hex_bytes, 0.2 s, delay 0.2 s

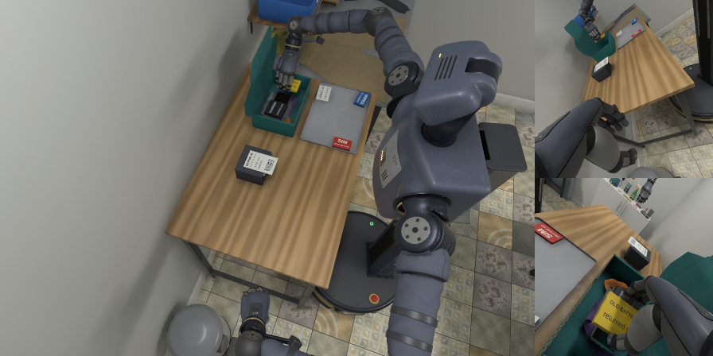R 80 1098 1016, -2 100 -6, -31 -6 -95, 55, tips 15 10 125, 21 80 125, 4 80 125, -13 80 122, -27 76 109. L -29 1052 121, -1 100 0, -8 0 -100, 38, tips 15 -20 125, 21 -73 125, 4 -73 126, -13 -73 121, -28 -76 109. Base. Camera 1217, -1 89 46, 100 1 0

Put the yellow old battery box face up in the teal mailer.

7A17D19837CA7F58119478008008008008008008008008008008008008008008008008008008008008009A0800800800800800800800800800800800800800800800800800800
